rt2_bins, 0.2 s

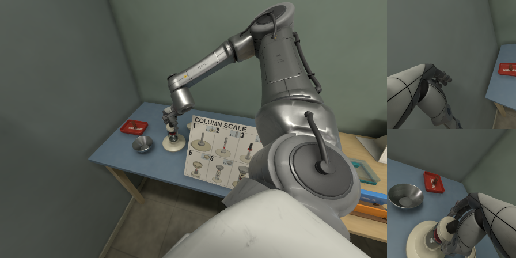R 584 -285 140, 1 -1 -100, 100 -3 1, 53, tips 13 15 134, 26 84 136, 7 84 136, -11 44 71. L 643 205 473, 0 0 -100, -100 0 0, 104, tips 9 10 133, 25 -112 135, 6 -113 135, -11 -113 131. Base. Head -39 44. Camera 119 -53 612, 55 -46 -70, -64 -77 0

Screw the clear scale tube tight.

0 127 128 128 130 129 84 160 127 128 128 128 127 128 128 125 127 128 128 128 128 128 128 128 128 128 0 128 128 128 128 128 128 128 128 128 128 128 128 128 128 128 128 128
